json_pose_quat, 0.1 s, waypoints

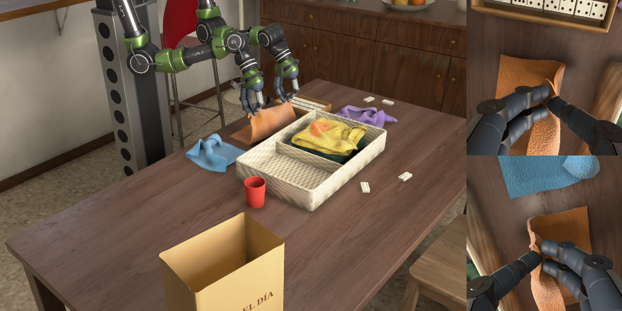R 521 -72 127, -2 0 -100, -96 27 2, 0, tips 0 -12 145, 12 5 147, -12 4 148. L 548 119 109, -2 0 -100, 100 -5 -2, 0, tips 0 11 144, 12 -3 146, -12 -2 146. Base. Camera 1375 -1364 864, -51 70 -51, 82 57 -4
{"right": {"position": [0.521, -0.072, 0.127], "rotation": [0.007, 0.604, -0.797, -0.007], "gripper": 0.000, "thumb": [0.000, -0.012, 0.145], "index": [0.012, 0.005, 0.147], "middle": [-0.012, 0.004, 0.148]}, "left": {"position": [0.548, 0.119, 0.109], "rotation": [0.009, -0.725, -0.689, 0.006], "gripper": 0.000, "thumb": [0.000, 0.011, 0.144], "index": [0.012, -0.003, 0.146], "middle": [-0.012, -0.002, 0.146]}, "base": [0.000, 0.000, 0.000]}

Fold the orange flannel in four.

{"right": {"position": [0.515, -0.070, 0.103], "rotation": [0.032, 0.604, -0.796, -0.032], "thumb": [0.000, 0.017, 0.127], "index": [0.012, -0.020, 0.133], "middle": [-0.012, -0.023, 0.131]}, "left": {"position": [0.548, 0.120, 0.089], "rotation": [0.021, -0.725, -0.689, 0.017], "thumb": [0.000, -0.017, 0.127], "index": [0.012, 0.019, 0.133], "middle": [-0.012, 0.022, 0.132]}}
